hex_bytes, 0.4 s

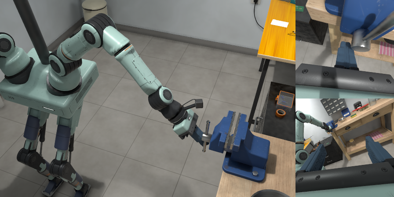R -754 632 770, 92 7 -38, -38 26 -89, 94. L 184 834 714, 68 68 -26, -32 -3 -95, 0. Camera 1717, -1 66 75, 100 2 0

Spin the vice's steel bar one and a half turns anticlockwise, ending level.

8008007FF80080080000088AA077677C58687FCF25
